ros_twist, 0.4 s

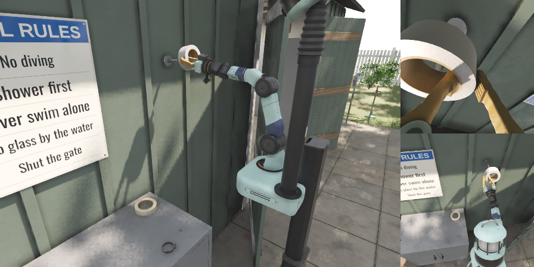R 532 -5 1631, 99 4 17, -1 98 -18, 17. Camera -244 852 1700, 58 -73 -36, -78 -62 0

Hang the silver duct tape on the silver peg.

twist: {linear: {x: 0.136, y: 0.018, z: -0.036}, angular: {x: -0.05, y: -0.05, z: 0.02}}
gripper: {position: 0.000}
